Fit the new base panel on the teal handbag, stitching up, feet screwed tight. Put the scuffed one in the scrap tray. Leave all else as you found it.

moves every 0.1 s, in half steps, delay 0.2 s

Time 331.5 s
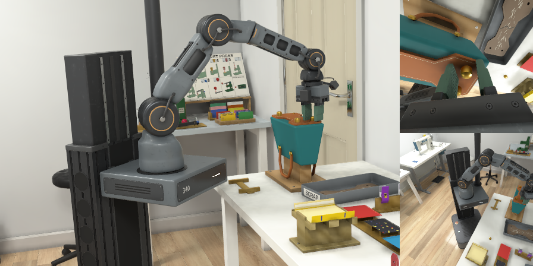C510 R588584715500600500570500428034e510505694

R500468498500496500500
R497454488500482500500
R490456467498452500500
R486476439498424500500
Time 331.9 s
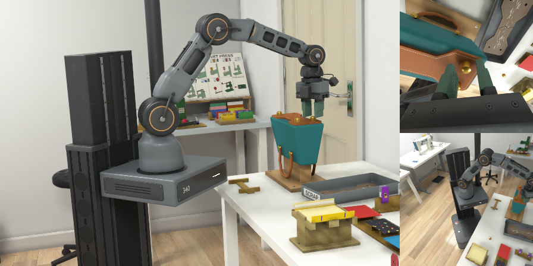C510 R587578714500600500574500433034e508504693

R479502412500406500500
R475524396500398500500
R475538392498396502500
R475548394498396502500
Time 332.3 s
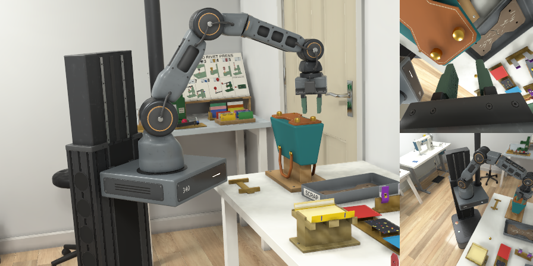C510 R584576699500600500598500482034e504501689

R477556396498394500500
R475560398498396500500
R476564402498400502500
R478566404498416502500
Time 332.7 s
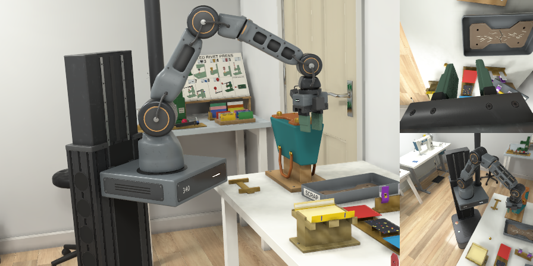C510 R579587676500600500582500557034e502499681

R478570406500446500500
R478574408500474500500
R481578412498490500500
R481582417
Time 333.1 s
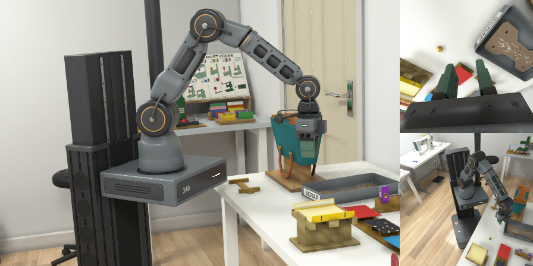C510 R573604653500600501542500591034e507503670

R482588425
R486584439
R492572459
R498554478
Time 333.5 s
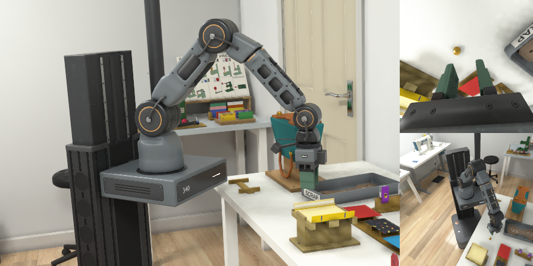C510 R569621638500600500541500591034e512509662

R499536492
R500520496
R500508498
hold
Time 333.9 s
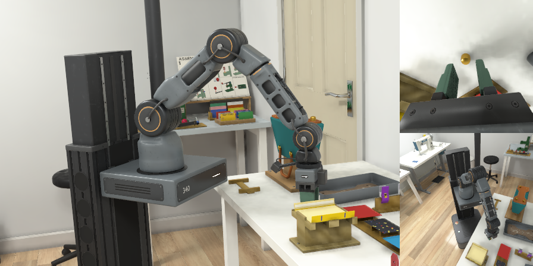C510 R569631633500600500541500591034e518516657

hold
R498518502
R496534504
R496534502
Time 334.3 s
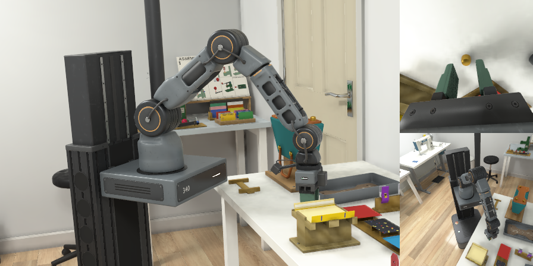C510 R568633633500600499541500591034e519518656

R498524500
R500512500
hold
hold
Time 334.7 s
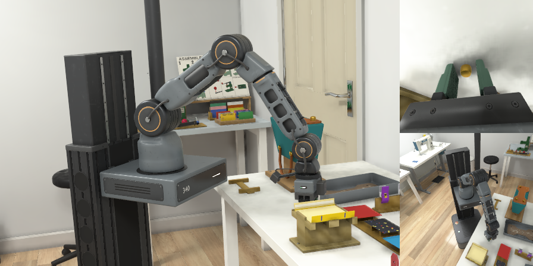C510 R568639634500600500541500591034e521521655

hold
R500500500502500500466
hold
R500500500500500500500
hold
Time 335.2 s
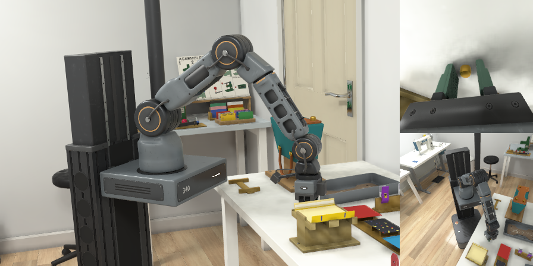C510 R568639634500600500541500591034e521521655

hold
hold
hold
hold
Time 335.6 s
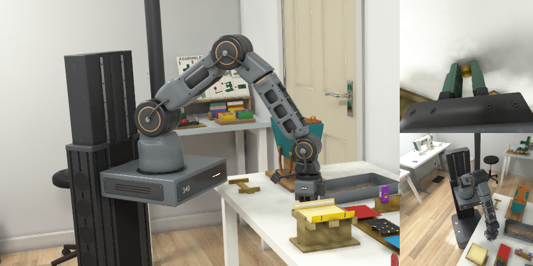C510 R568639634500600500541500591018e521521655

R500486500500498500500
R500462500500494500500
R499432512500478500500
R501408530500450500500
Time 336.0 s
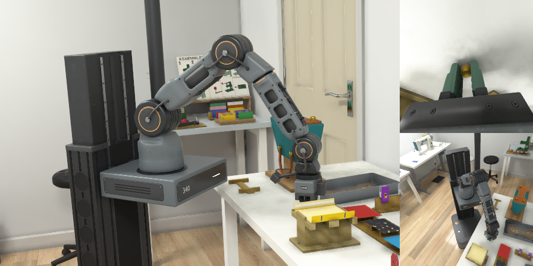C510 R568638634500600500540500591017e520520656

R503396550500428502500
R505396568500418502500
R506404580500414502500
R507408588500414500500
